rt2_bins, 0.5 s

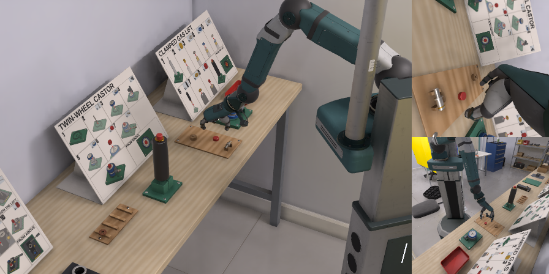R 511 399 63, 37 -14 -92, 34 94 0, 45, tips 15 6 124, 15 88 125, 7 43 74. Base. Camera -1291 923 1374, 78 -21 -59, -27 -96 -1

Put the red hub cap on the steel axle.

0 127 127 98 128 128 128 194 128 140 128 128 116 128 128 128 128 128 128 128
